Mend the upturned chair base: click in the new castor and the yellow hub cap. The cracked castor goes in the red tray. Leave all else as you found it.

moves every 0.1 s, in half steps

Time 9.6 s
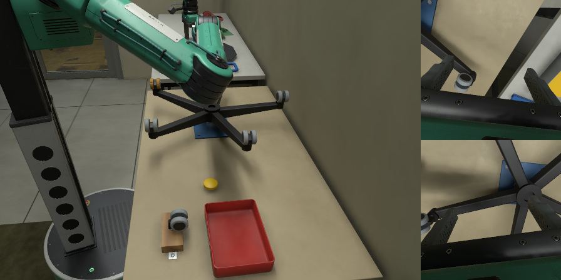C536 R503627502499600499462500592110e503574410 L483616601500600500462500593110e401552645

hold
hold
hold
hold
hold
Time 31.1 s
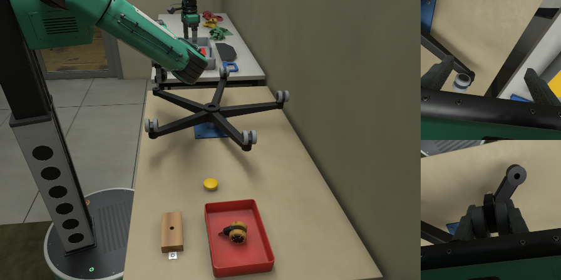C536 R450644558499600499489501599043e489591471 L483616602500600500462500593110e401552646

R469502584e460494580
R479510557502500498500
R488518528
R496514507
R498504498
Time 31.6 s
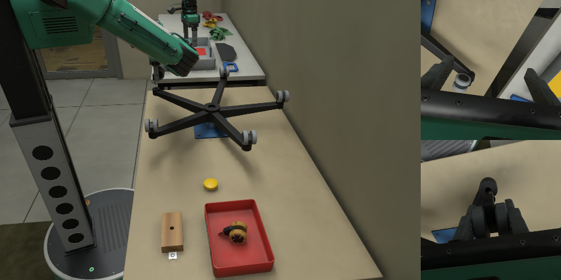C536 R446647569500600500489500599043e481591483 L483616602500600500462500593110e401552646

hold
hold
hold
hold
R499498496
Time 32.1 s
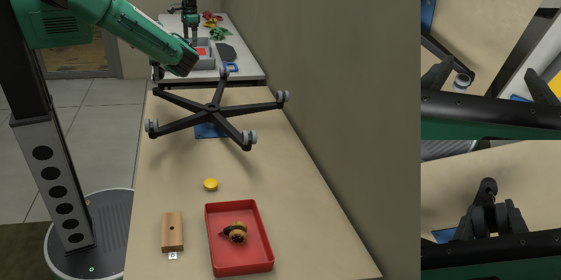C536 R446647569500600500489500599043e481591483 L483616602500600500462500593110e401552646

R499498494
hold
hold
hold
R499506496
R499514496
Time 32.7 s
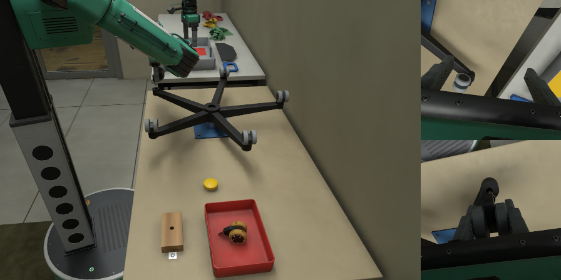C536 R446649569500600500489500599043e482591483 L483616602500600500462500593110e401552646

R499516496
R499514496
R498514498
R498516498
R498520498
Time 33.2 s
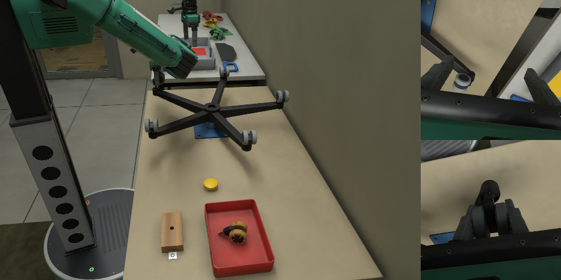C536 R446653568500600500489500599043e481592482 L483616602500600500462500593110e401552646

R498524498
R498524498
R498520498
R498518498
R499522496
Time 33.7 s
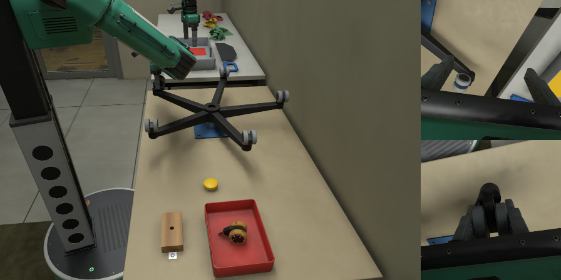C536 R446658569499600500489500599043e479593482 L483616601500600500462500593110e401552646

R499524496
hold
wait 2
R499512496
R499502496e497508495
R499496496
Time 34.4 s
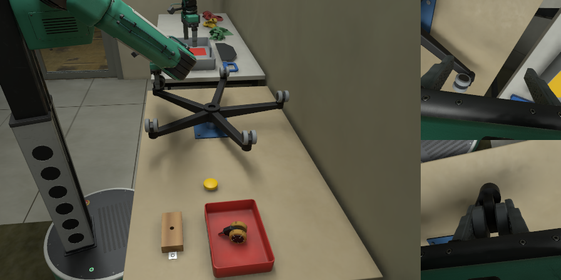C536 R446658569499600500489500599043e479594482 L483616602500600500462500593110e401552646

R499492496
R499490496
hold
hold
R499496496500500500500
hold
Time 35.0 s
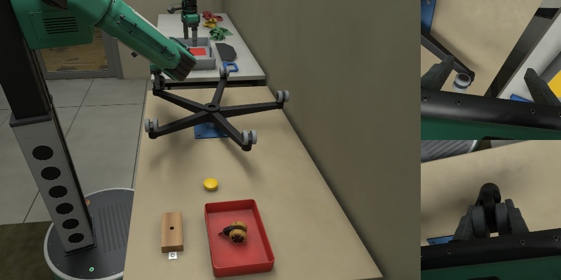C536 R446658569499600500489500599043e479594482 L483616602500600500462500593110e401552646

hold
hold
R498498498
hold
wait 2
R498498498500500500523
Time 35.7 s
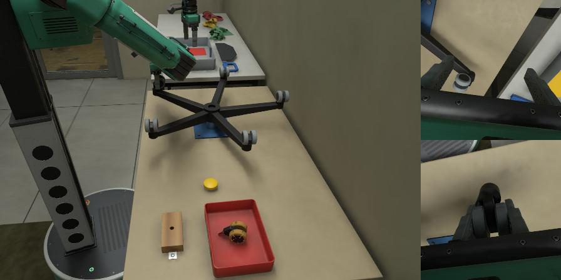C536 R446658569499600500489500599043e479594482 L483616602500600500462500593110e401552646

hold
hold
hold
R500498498500500500518
R499484496
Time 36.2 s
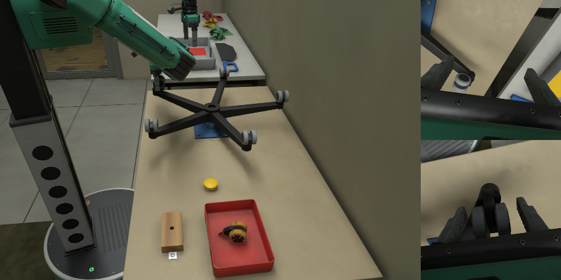C536 R446658569499600500489500599084e479594482 L483616602500600500462500593110e401552646

R499462496502500498500
R502438490
R506420481500500500500
R516426458e534482474
R530446431e540492445
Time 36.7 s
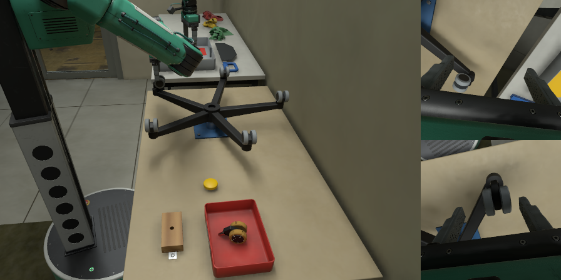C536 R447643566500600501489499599084e486589479 L483616602500600500462500593110e401552646

R538472412e544496421
R541492404e542498411
R542506402e535500405
R541514404e527498403
R541520404e522496400
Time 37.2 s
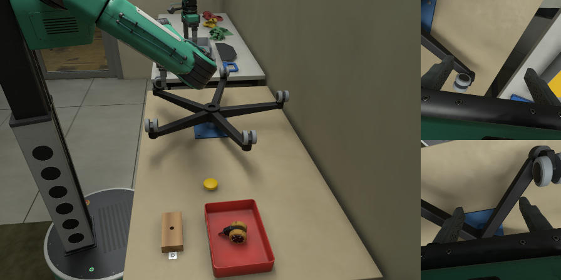C536 R458639542500600501489499599084e496589455 L483616601500600500462500593110e401552646

R541522406
R541524404
R541524406
R541524406
R541522406
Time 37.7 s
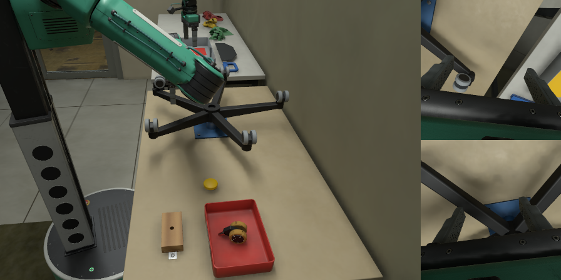C536 R471646515500600500489499599084e500585427 L483616602500600500462500593110e400552646

R539524406
R539524406
R541526406
R543526407
R541528408
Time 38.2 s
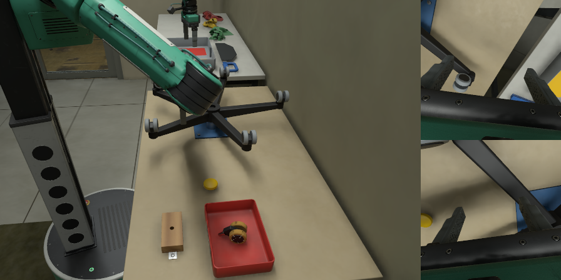C536 R482653490499600500489500599084e497577400 L483616601500600500462500593110e400552646

R540530410
R540532410
R538532410500500498500
R538532410
R541532408
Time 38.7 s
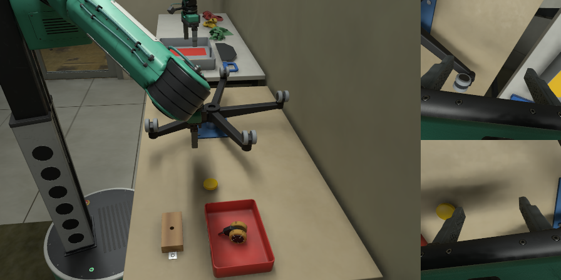C536 R492661468500600501489499599084e490569381 L483616601500600500462500593110e400552646

R538532410
R540534410
R537536416498500500500
R534538421
R527534438
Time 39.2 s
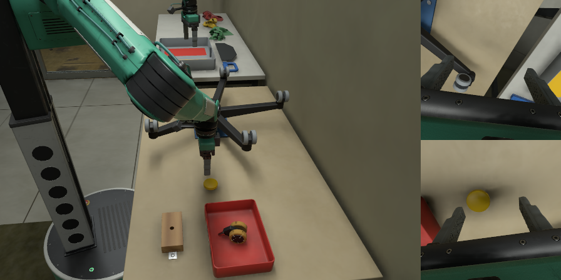C536 R504672442500600500489500599084e484562370 L483616601500600500462500593110e401552646

R518528461
R508518481
R501506494
hold
hold
hold
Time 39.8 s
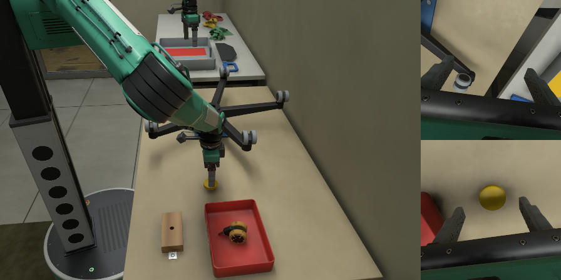C536 R507676436500600500489500599084e483562369 L483616601500600500462500593110e401552646

hold
hold
R498498502
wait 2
R498500502500500500486
R500514502
R500528502
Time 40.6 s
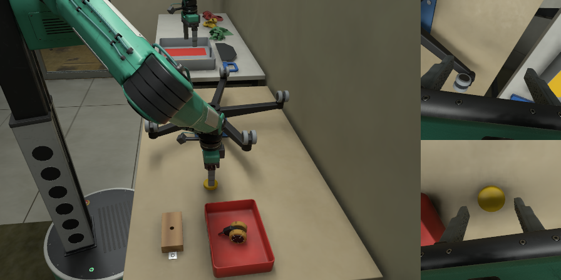C536 R507678437500600500489500599070e483563370 L483616601500600500462500593110e401552646

R502532502
R502530502
R500528502
R496524499
R496514499
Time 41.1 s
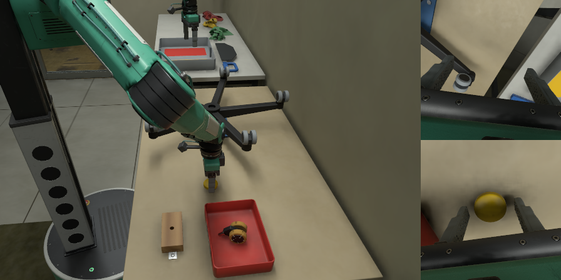C536 R507687437500600500489500599070e484568373 L483616601500600500462500593110e401552646

hold
hold
R500496502500500498460
R500498500500500500460
R498498500500500500461
hold
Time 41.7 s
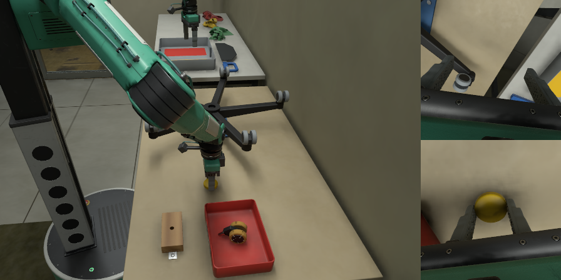C536 R508687437500600500489500599047e484568373 L483616601500600500462500593110e401552646

R498494500
R498478500
R498458500
R498452500
R498458500
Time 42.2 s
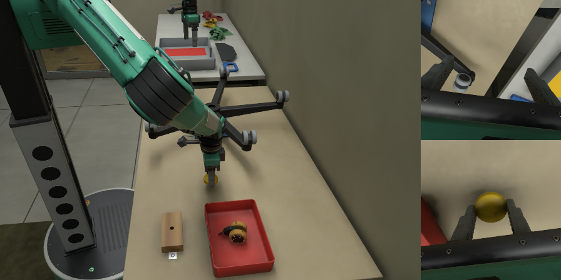C536 R507680437500600500489500599047e483565371 L483616601500600500462500593110e401552646

R498474500
hold
hold
hold
R499484516
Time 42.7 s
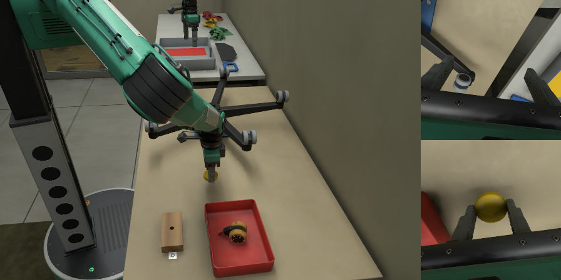C536 R507677437500600500489500599047e483563369 L483616601500600500462500593110e401552646

R499470536
R498462563
R498462583
R499462598
R498462602e541522561
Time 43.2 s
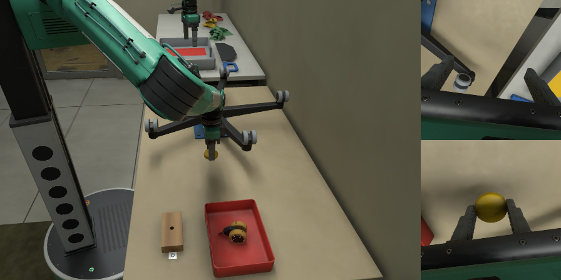C536 R508668455500600500489500599047e488566377 L483616601500600500462500593110e401552646

R498464604e542522567
R496464601e539522571
R496466601
R498466602
R498466604
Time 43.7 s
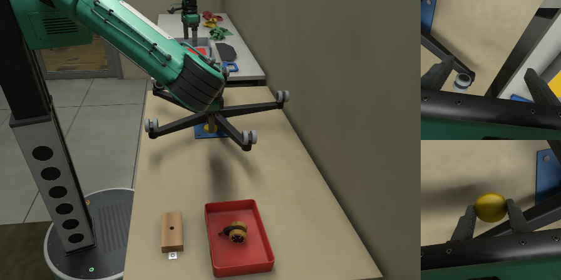C536 R507659483500600500489500599047e498572396 L483616601500600500462500593110e401552646

R500466602
R500466602
R500468602
R500472604
R504476605
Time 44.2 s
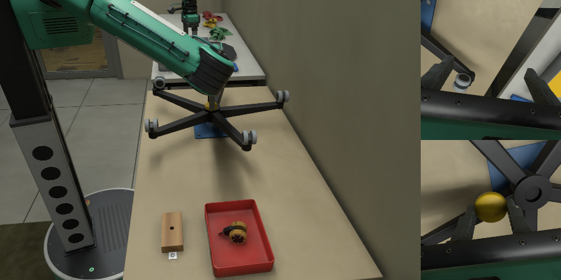C536 R508650514500600500489500599047e505575421 L483616602500600500462500593110e400552646

R505482599
R504486593
R501498566
R501508537
R500508512
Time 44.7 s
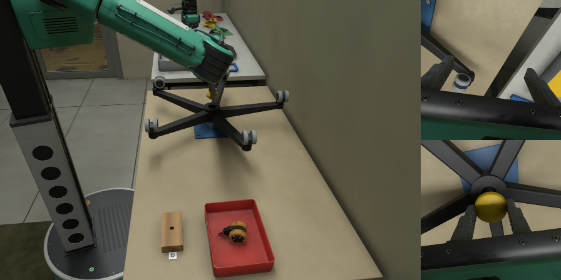C536 R509649532500600499489501599047e506576441 L483616602500600500462500593110e400552646

hold
hold
hold
hold
hold
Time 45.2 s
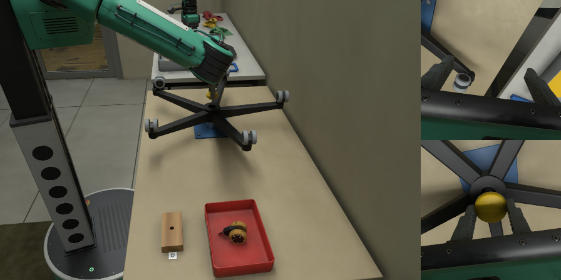C536 R509650533500600500489500599047e506577441 L483616602500600500462500593110e400552646

hold
R501498496
hold
hold
hold
R497514493
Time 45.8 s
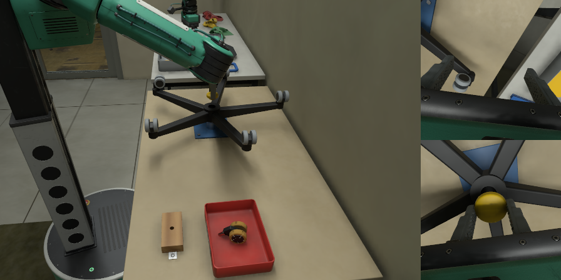C536 R509650532500600500489500599047e506577441 L483616602500600500462500593110e400552646

R498528491
R498532491
R495526495
R495520495
R498516498
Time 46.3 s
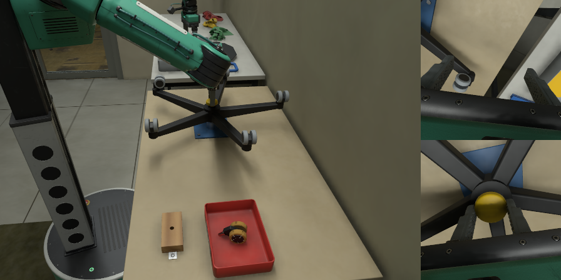C536 R508658531500600500489500599047e504580441 L483616602500600500462500593110e400552646

R500514498
R498516498
R498518498
R498522498
R498520498
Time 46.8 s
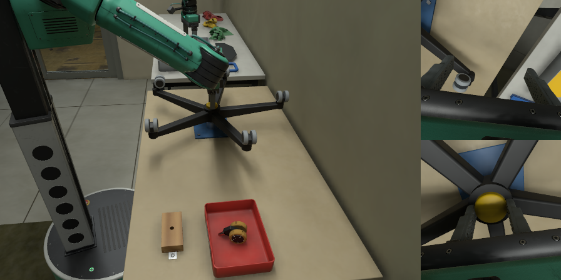C536 R508661531500600500489500599047e503581442 L482616602500600500462500593110e400552646

R499522496
R499524496
hold
hold
hold
R499512496
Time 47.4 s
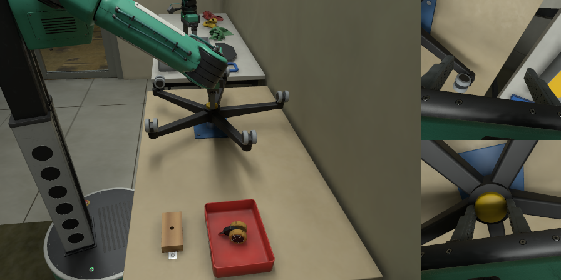C536 R508661531500600500489500599047e503581442 L482616601500600500462500593110e401552645

R499502496
R499496496
R499492496
R499490496
hold
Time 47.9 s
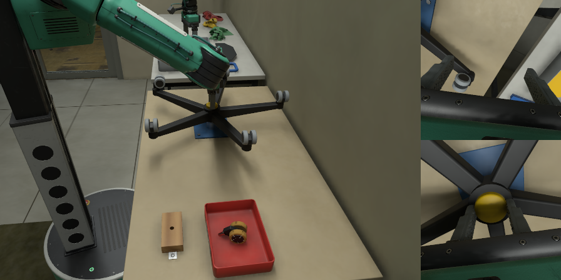C536 R508661531500600500489500599047e503581442 L483616602500600500462500593110e400552646

hold
hold
R498498498
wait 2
R499498496500500500500
R498498498
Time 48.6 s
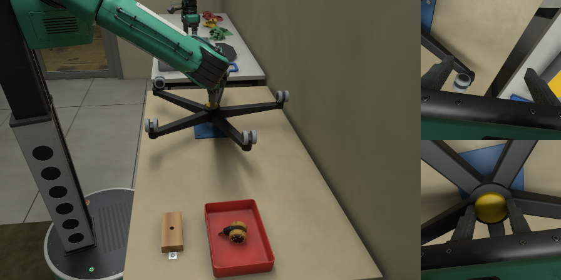C536 R508661531500600500489500599047e503581442 L483616602500600500462500593110e400552646

hold
hold
hold
R498498498500500500521
hold
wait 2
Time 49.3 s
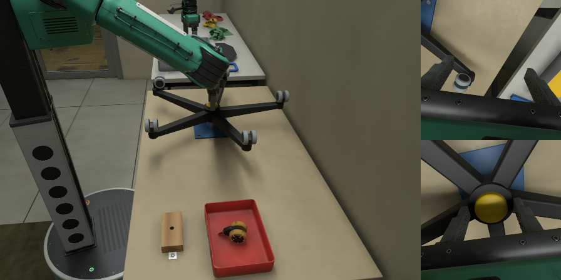C536 R508661531500600500489500599068e503581442 L483616602500600500462500593110e400552646

R500498498500500500540
R498484498500500500540
R498464498500500500521
R495440493
R492420488
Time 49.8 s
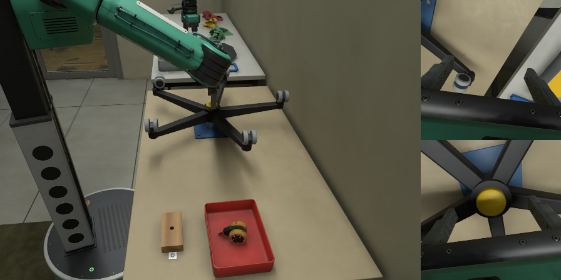C536 R508654531500600500489500599110e505578440 L483616602500600500462500593110e400552646

R482410480
R469412469
R462422458
R456432453
R460450457
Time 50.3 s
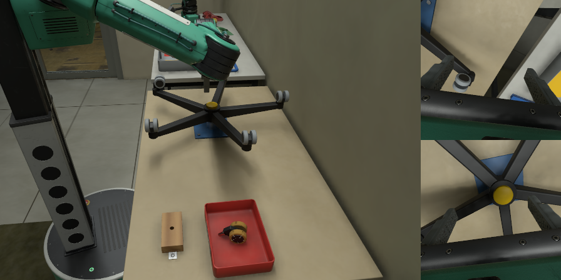C536 R502634524501600500489500599110e509570430 L483616602500600500462500593110e400552646

R471466470
R483482482
R493492493
hold
hold
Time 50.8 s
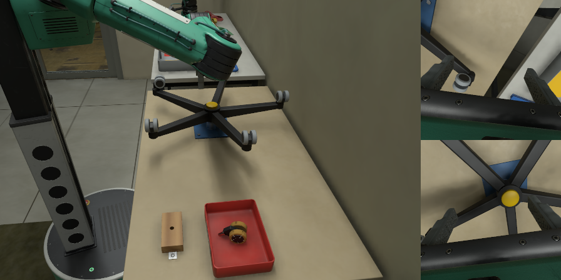C536 R496628519500600500489500599110e510568427 L483616602500600500462500593110e400552646

hold
hold
hold
hold
hold
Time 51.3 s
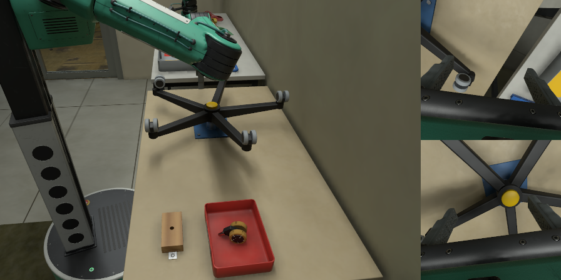C536 R496628519500600500489500599110e510568427 L483616602500600500462500593110e400552646

hold
hold
hold
hold
hold
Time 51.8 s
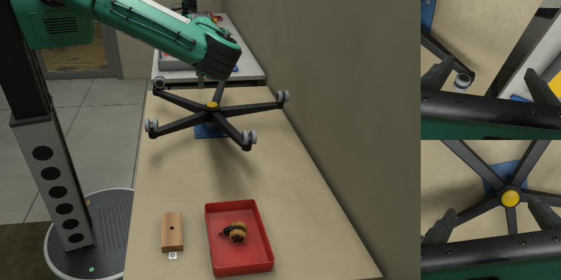C536 R496628519500600500489500599110e510568427 L483616602500600500462500593110e400552646

done
